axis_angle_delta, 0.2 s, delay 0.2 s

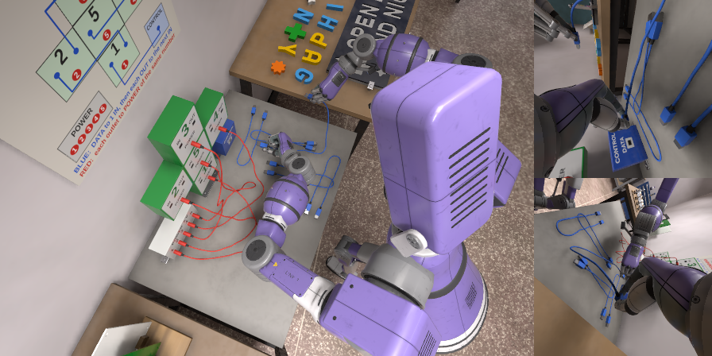R 475 -374 165, 58 14 -80, -19 98 4, 3, tips 15 34 125, 16 59 126, 7 45 62, -10 44 55. L 529 -161 74, 76 22 -61, -28 96 -1, 0, tips 14 -39 125, 15 -64 126, 6 -45 63, -10 -43 56. Base. Camera 245 257 1094, 20 -29 -93, -83 -55 -1

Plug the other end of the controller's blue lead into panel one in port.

right position: 1.3 -0.5 2.6; rotation: 0.20 0.06 0.98 2.8; gripper: 0.0; thumb: 0.2 1.2 -0.3; index: 0.2 -1.1 -0.3; middle: 0.0 0.0 0.0; ring: 0.0 0.0 0.0
left position: -4.9 8.6 3.2; rotation: 0.52 -0.80 -0.30 3.8; thumb: 0.3 -2.5 -1.1; index: 0.4 2.4 -0.9; middle: 0.0 0.0 0.0; ring: 0.0 0.0 0.0
base: 0.0 0.0 0.0
